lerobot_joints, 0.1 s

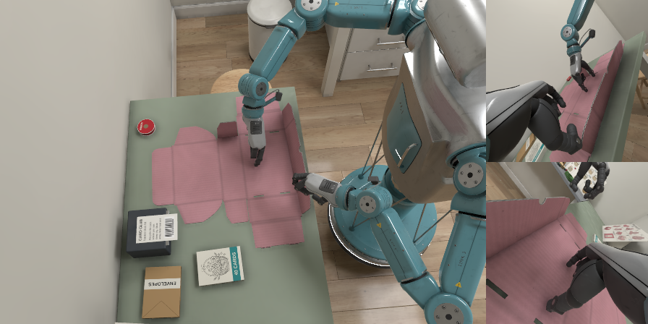R joints 97 23 -106 75 119 -42 -59, 567 -41 17, 14 1 -99, -4 100 0, 51, tips 15 1 125, 16 92 125, 6 44 74. L joints 42 60 -50 144 24 -58 43, 441 145 92, 34 -14 -93, -77 53 -36, 24, tips 16 -20 106, 17 -74 108, 6 -44 74. Torso joints 246. Base. Camera 603 563 1143, 0 -45 -89, -100 8 -4
{"right_j1.pos": 96.5, "right_j2.pos": 23.5, "right_j3.pos": -106.0, "right_j4.pos": 74.7, "right_j5.pos": 118.7, "right_j6.pos": -41.6, "right_j7.pos": -59.3, "right_grip.pos": 54, "right_thumb_x.pos": 15.4, "right_thumb_y.pos": 1.2, "right_thumb_z.pos": 124.8, "right_index_x.pos": 15.5, "right_index_y.pos": 91.8, "right_index_z.pos": 125.3, "right_middle_x.pos": 6.0, "right_middle_y.pos": 43.6, "right_middle_z.pos": 74.3, "left_j1.pos": 42.3, "left_j2.pos": 60.5, "left_j3.pos": -49.6, "left_j4.pos": 143.7, "left_j5.pos": 24.4, "left_j6.pos": -58.2, "left_j7.pos": 42.9, "left_grip.pos": 25, "left_thumb_x.pos": 16.0, "left_thumb_y.pos": -19.5, "left_thumb_z.pos": 106.3, "left_index_x.pos": 16.8, "left_index_y.pos": -74.0, "left_index_z.pos": 107.9, "left_middle_x.pos": 6.1, "left_middle_y.pos": -43.6, "left_middle_z.pos": 74.4, "t1.pos": 246.0, "forward.pos": 0.0, "left.pos": 0.0, "turn_left.pos": 0.0}

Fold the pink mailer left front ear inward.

{"right_j1.pos": 95.9, "right_j2.pos": 23.4, "right_j3.pos": -106.0, "right_j4.pos": 73.9, "right_j5.pos": 118.8, "right_j6.pos": -41.9, "right_j7.pos": -59.9, "right_grip.pos": 52, "right_thumb_x.pos": 15.1, "right_thumb_y.pos": 2.8, "right_thumb_z.pos": 125.1, "right_index_x.pos": 15.3, "right_index_y.pos": 91.4, "right_index_z.pos": 125.4, "right_middle_x.pos": 6.5, "right_middle_y.pos": 43.6, "right_middle_z.pos": 74.3, "left_j1.pos": 37.7, "left_j2.pos": 59.9, "left_j3.pos": -50.4, "left_j4.pos": 142.0, "left_j5.pos": 18.3, "left_j6.pos": -55.4, "left_j7.pos": 44.2, "left_grip.pos": 26, "left_thumb_x.pos": 16.0, "left_thumb_y.pos": -19.4, "left_thumb_z.pos": 106.4, "left_index_x.pos": 16.4, "left_index_y.pos": -74.5, "left_index_z.pos": 107.6, "left_middle_x.pos": 6.1, "left_middle_y.pos": -43.7, "left_middle_z.pos": 75.0, "t1.pos": 245.7, "forward.pos": 0.0, "left.pos": 0.0, "turn_left.pos": 0.0}
